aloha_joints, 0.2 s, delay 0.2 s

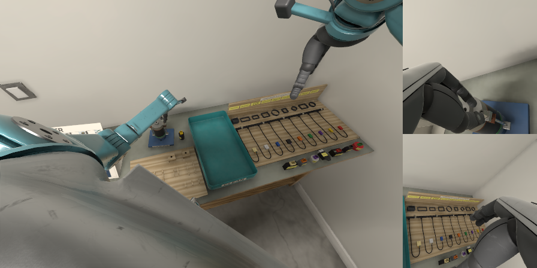R joints 90 5 -63 94 51 -112 73, 458 22 577, 0 0 -100, 100 0 0, 96, tips 15 -12 123, 21 106 124, 4 106 125. L joints 18 32 -9 74 -4 -83 83, 436 522 173, 1 1 -100, -15 -99 -1, 5, tips 16 -32 125, 15 -61 126, 7 -44 74. Torso joints 591. Base. Camera 76 41 781, 51 33 -79, 55 -84 0
[0.314, 0.561, -0.155, 1.285, -0.065, -1.451, 1.448, 0.05, 0.016, -0.032, 0.125, 0.015, -0.061, 0.126, 0.007, -0.044, 0.074, 1.568, 0.083, -1.091, 1.648, 0.897, -1.947, 1.269, 1.00, 0.015, -0.012, 0.123, 0.021, 0.106, 0.124, 0.004, 0.106, 0.125, 0.591, 0.000, 0.000, 0.000]

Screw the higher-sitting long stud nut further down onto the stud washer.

[0.239, 0.618, -0.134, 1.346, 0.004, -1.367, 1.361, 0.05, 0.015, -0.032, 0.124, 0.015, -0.061, 0.126, 0.007, -0.044, 0.074, 1.568, 0.082, -1.091, 1.649, 0.897, -1.948, 1.270, 1.00, 0.015, -0.012, 0.123, 0.021, 0.106, 0.124, 0.004, 0.106, 0.125, 0.591, 0.000, 0.000, -0.001]
